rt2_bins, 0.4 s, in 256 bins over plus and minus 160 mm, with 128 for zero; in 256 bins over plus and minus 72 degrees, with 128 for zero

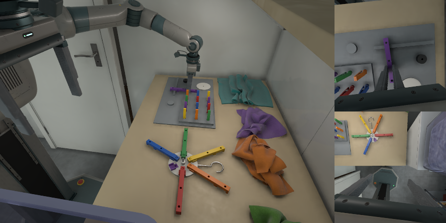R 412 -53 358, 0 0 -100, 0 -100 0, 128. L 560 634 26, -7 -2 -100, -21 98 0, 15. Base. Camera 753 -278 592, -27 74 -62, 95 32 -3

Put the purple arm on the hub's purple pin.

0 128 128 128 128 128 128 0 130 100 178 128 128 132 255 128 128 128
